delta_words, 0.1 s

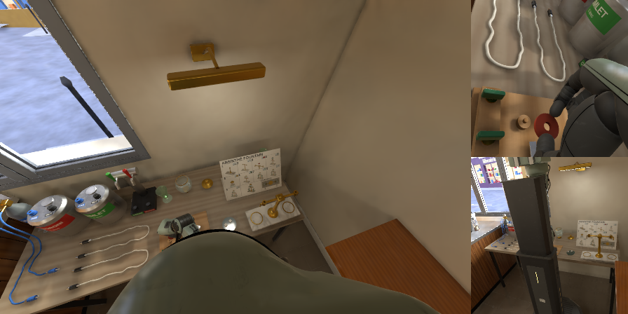R -360 965 232, -2 100 -1, -98 -2 21, 16, tips 23 31 129, 23 79 131, 8 54 77, -14 51 68. Base. Head -18 50. Camera 1042, 0 77 64, 100 0 0

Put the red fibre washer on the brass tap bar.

R right 44 up 22 away 16 tipnear 2 cw 4 tipright 1 close 15t500504498i501494498m500500499r500501499 B500500500 E500500
